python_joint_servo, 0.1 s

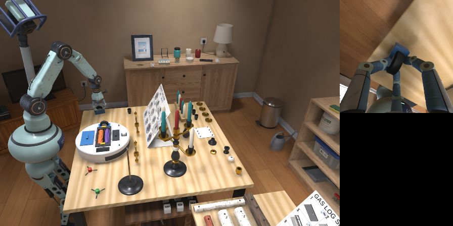R joints -40 32 113 -5 32 122, 345 295 47, -1 0 -100, 20 -98 0, 30, tips 0 -21 148, 21 13 148, -21 12 148. Torso joints 319. Base. Camera 560 -1471 1080, 17 83 -53, 98 -19 2
arm.servo_j([-0.698, 0.556, 1.976, -0.079, 0.560, 2.131])
arm.gripper.move(0.030)
arm.move_thumb(0.000, -0.021, 0.148)
arm.move_index(0.021, 0.013, 0.148)
arm.move_middle(-0.021, 0.012, 0.148)
torso.move(0.319)
base.move(0.000, 0.000, 0.000)

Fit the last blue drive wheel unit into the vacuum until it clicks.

arm.gripper.move(0.011)
arm.move_thumb(0.000, -0.011, 0.146)
arm.move_index(0.012, 0.007, 0.147)
arm.move_middle(-0.011, 0.005, 0.146)
